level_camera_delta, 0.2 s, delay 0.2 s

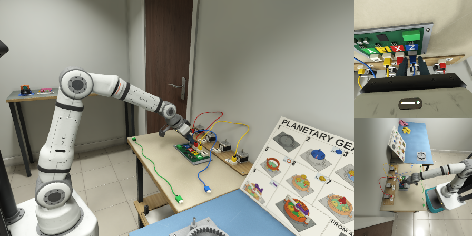R 87 453 919, 54 79 30, -48 0 88, 28. Camera 495, 1 35 94, 100 -4 0

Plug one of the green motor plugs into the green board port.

R477458478489491504500
